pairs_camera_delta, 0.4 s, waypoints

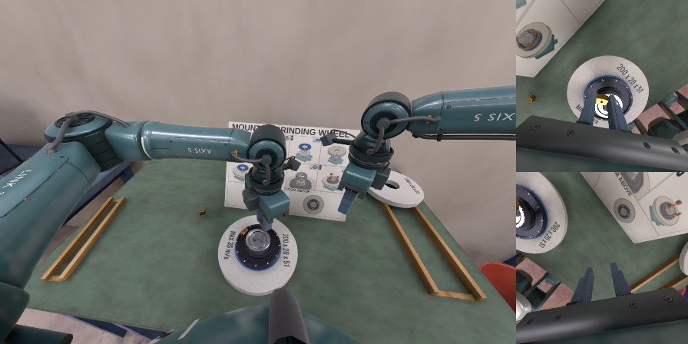R 207 72 411, 1 78 62, 61 -50 62, 30. L 15 120 429, -1 78 63, 46 56 -69, 20. Base. Camera 503, 0 -78 -62

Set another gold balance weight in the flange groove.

R: position x=+0 y=+0 z=+0 | L: position x=+28 y=+24 z=+3 rotation rx=+0.1 ry=+3.3 rz=+2.6 grip=-10 | base forward=+0 left=+0 turn_left=+0.0
